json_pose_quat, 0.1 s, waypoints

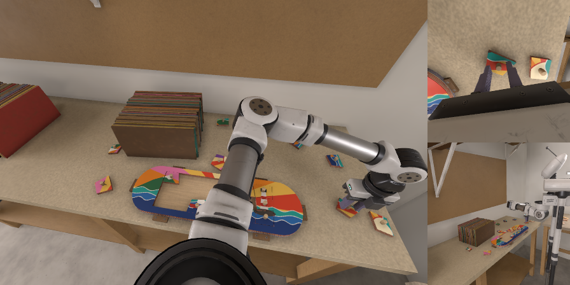R 414 -493 31, 0 -1 -100, -33 -94 0, 32. Base. Head -10 47. Camera 249 -14 596, 67 -12 -73, -17 -98 0
{"arm": {"position": [0.414, -0.493, 0.031], "rotation": [0.002, 0.986, -0.167, 0.002], "gripper": 0.032}, "base": [0.000, 0.000, 0.000], "head": [-0.174, 0.820]}

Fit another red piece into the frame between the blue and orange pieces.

{"arm": {"position": [0.417, -0.493, 0.027], "rotation": [0.002, 0.986, -0.167, 0.003], "gripper": 0.000}, "head": [-0.172, 0.820]}
